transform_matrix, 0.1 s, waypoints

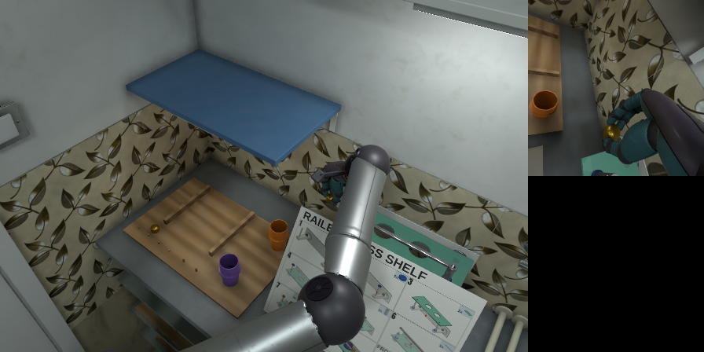R 729 15 1074, 0 0 -100, 62 78 0, 18, tips 15 29 125, 24 62 126, 6 62 125, -10 43 56, -22 42 51. Base. Camera 24 -288 1834, 59 44 -68, 60 -80 0
matrix: -0.782 0.624 0.005 0.729 0.624 0.782 0.001 0.015 -0.003 0.004 -1.000 1.074; gripper: 0.018; thumb: 0.015 0.029 0.125; index: 0.024 0.062 0.126; middle: 0.006 0.062 0.125; ring: -0.010 0.043 0.056; little: -0.022 0.042 0.051
base: 0.000 0.000 0.000

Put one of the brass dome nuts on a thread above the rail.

matrix: -0.782 0.623 0.001 0.719 0.623 0.782 0.000 -0.046 -0.001 0.001 -1.000 1.105; gripper: 0.003; thumb: 0.018 0.043 0.121; index: 0.022 0.054 0.124; middle: 0.006 0.058 0.123; ring: -0.010 0.042 0.056; little: -0.021 0.041 0.051
